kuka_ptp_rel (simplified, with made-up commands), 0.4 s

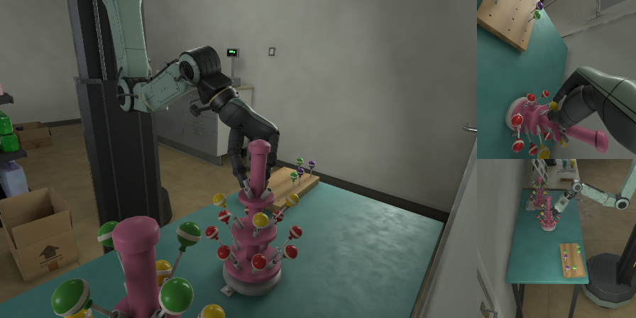R joints -8 2 111 16 -74 -78, 588 109 181, 49 -28 -83, 28 95 -15, 11, tips 20 34 149, 21 74 150, 8 54 76, -13 52 68. Torso joints 794. Base. Camera 993 -219 418, -77 54 -35, 57 82 3

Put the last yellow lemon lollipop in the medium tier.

PTP_REL {A1 0.13, A2 0.32, A3 -0.18, A4 0.35, A5 -0.86, A6 -1.19}
GRIP(12.8)
SET_thumb({thumb_x -1.0, thumb_y -11.1, thumb_z 2.0})
SET_index({index_x -1.3, index_y 9.6, index_z 2.5})
